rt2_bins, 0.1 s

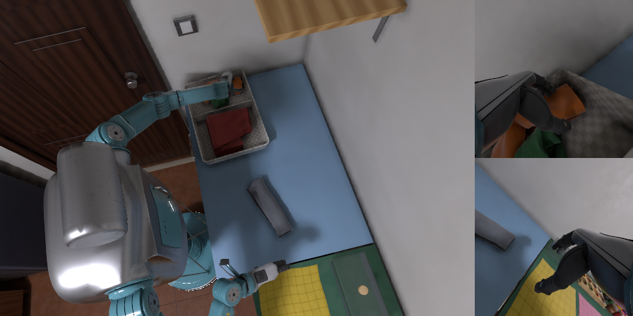R 406 -262 963, 27 0 -96, 96 0 27, 80, tips 15 -1 124, 21 94 126, 4 94 125. L 532 601 851, 22 11 -97, -22 -96 -16, 69, tips 15 -5 124, 21 -89 125, 4 -89 125. Base. Camera 363 -256 2044, 5 37 -93, 95 -32 -7

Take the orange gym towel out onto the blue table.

0 128 128 128 128 128 128 41 128 128 128 128 128 128 128 128 128 128 128 125 130 128 126 69 128 128 128 128 128 128 128 128 128 128 128 128
